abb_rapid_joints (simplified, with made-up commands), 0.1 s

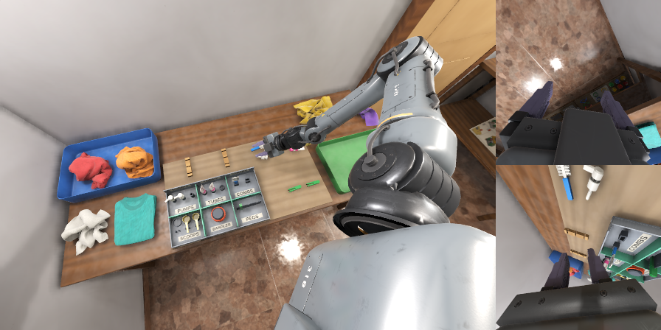R joints 25 89 -91 108 18 -8 27, 363 -457 172, 67 18 -72, -68 53 -50, 36. L joints -17 9 12 118 43 -107 39, 300 400 179, 0 0 -100, 100 0 0, 94. Torso joints 619. Base. Camera 190 -54 930, 21 -38 -90, -87 -48 0
T_ROB_R: MoveAbsJ [25.5,89.0,-90.6,108.4,17.9,-8.0,27.0], v10, fine, tool0;
T_ROB_R: g_MoveTo 36.0;
T_ROB_L: MoveAbsJ [-17.0,8.8,11.8,118.0,43.3,-107.0,39.1], v10, fine, tool0;
T_ROB_L: g_MoveTo 94.0;
Set_torso [618.6];
Set_base [0.0,0.0,0.0];

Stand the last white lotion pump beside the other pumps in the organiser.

T_ROB_R: MoveAbsJ [24.6,87.7,-90.3,99.6,15.8,1.9,48.0], v400, fine, tool0;
Set_base [-0.2,0.0,0.0];
